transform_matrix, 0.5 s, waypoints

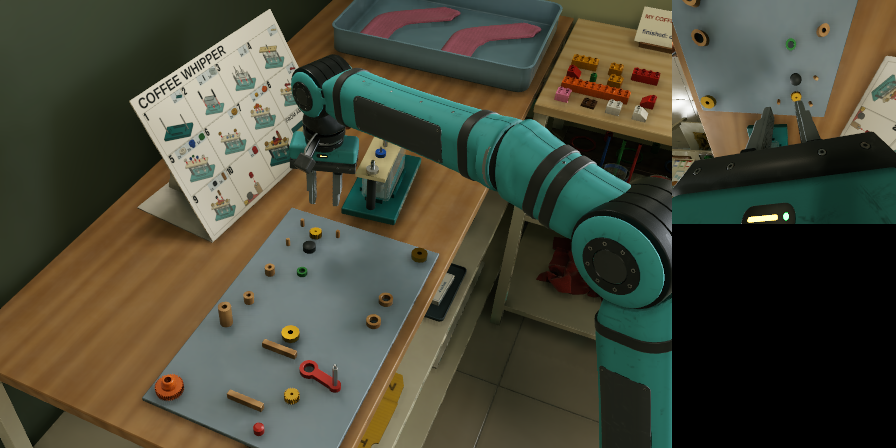R 575 -490 132, 0 0 -100, 100 -4 0, 30. Camera 458 527 980, 7 -74 -67, -100 -10 1
matrix: 0.040 0.999 0.002 0.575 0.999 -0.040 0.000 -0.490 0.000 0.002 -1.000 0.132; gripper: 0.030

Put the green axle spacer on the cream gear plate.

matrix: 0.223 0.975 0.005 0.607 0.975 -0.223 0.002 -0.420 0.003 0.005 -1.000 0.073
